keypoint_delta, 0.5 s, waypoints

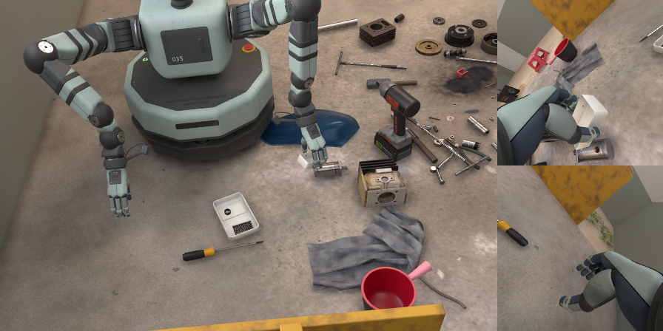R -454 1149 986, 0 100 -6, 5 -6 -100, 53, tips 13 6 104, 17 72 105, 3 72 105, -11 72 102. L 86 1193 1169, -7 100 3, -48 -6 88, 43, tips 14 -11 105, 17 -67 105, 4 -67 105, -10 -67 102. Camera 1323, -6 72 69, 100 9 0

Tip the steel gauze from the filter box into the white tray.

R500500500t500500500i500500500m500500500r500500500 L565511543563496516553492543t499482497i501510499m500506499r500502499
